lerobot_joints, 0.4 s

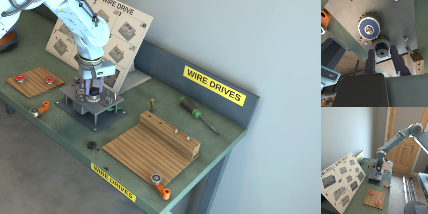R joints 6 44 16 93 -29 53 -68, 611 48 91, -2 1 -100, 94 -33 -2, 32. Torso joints 520. Base. Camera -2 -619 707, 68 44 -59, 62 -77 14
{"j1.pos": 5.6, "j2.pos": 44.3, "j3.pos": 16.0, "j4.pos": 93.3, "j5.pos": -28.7, "j6.pos": 53.1, "j7.pos": -68.4, "grip.pos": 45, "t1.pos": 520.0, "forward.pos": 0.0, "left.pos": 0.0, "turn_left.pos": 0.0}

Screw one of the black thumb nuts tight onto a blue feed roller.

{"j1.pos": 7.4, "j2.pos": 44.9, "j3.pos": 18.4, "j4.pos": 92.9, "j5.pos": -31.5, "j6.pos": 53.8, "j7.pos": -78.0, "grip.pos": 0, "t1.pos": 520.0, "forward.pos": 0.0, "left.pos": 0.0, "turn_left.pos": 0.0}
